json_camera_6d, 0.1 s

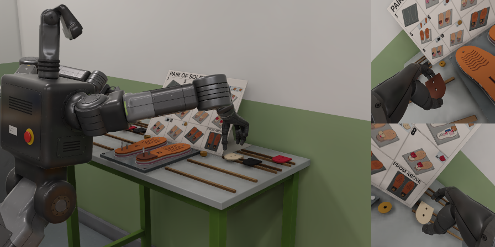R 174 75 1713, 0 97 26, 68 -19 71, 74, tips 15 2 124, 24 91 126, 7 92 125, -10 41 66, -21 39 59. L -267 7 1919, 1 96 26, -64 21 -74, 61, tips 15 -9 124, 24 -85 126, 7 -85 126, -10 -43 56, -22 -41 51. Base. Camera 582, -1 -97 -26
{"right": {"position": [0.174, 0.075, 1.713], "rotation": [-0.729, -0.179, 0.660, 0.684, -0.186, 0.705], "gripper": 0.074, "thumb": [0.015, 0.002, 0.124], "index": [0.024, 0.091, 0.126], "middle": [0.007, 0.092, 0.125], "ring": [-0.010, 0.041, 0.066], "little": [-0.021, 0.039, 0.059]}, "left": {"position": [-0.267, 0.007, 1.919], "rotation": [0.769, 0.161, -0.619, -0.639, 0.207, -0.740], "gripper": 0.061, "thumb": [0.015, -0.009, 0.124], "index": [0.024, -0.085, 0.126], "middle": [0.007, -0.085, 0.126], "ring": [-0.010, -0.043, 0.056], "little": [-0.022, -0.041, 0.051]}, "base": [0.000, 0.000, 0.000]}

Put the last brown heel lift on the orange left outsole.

{"right": {"position": [0.176, 0.085, 1.716], "rotation": [-0.729, -0.178, 0.661, 0.685, -0.192, 0.703], "gripper": 0.075, "thumb": [0.015, 0.001, 0.124], "index": [0.024, 0.091, 0.126], "middle": [0.007, 0.092, 0.125], "ring": [-0.010, 0.041, 0.066], "little": [-0.021, 0.039, 0.060]}, "left": {"position": [-0.256, 0.017, 1.862], "rotation": [0.752, 0.167, -0.638, -0.659, 0.202, -0.724], "gripper": 0.046, "thumb": [0.016, -0.024, 0.123], "index": [0.023, -0.078, 0.125], "middle": [0.006, -0.076, 0.124], "ring": [-0.010, -0.044, 0.055], "little": [-0.021, -0.041, 0.051]}, "base": [0.000, 0.000, 0.000]}
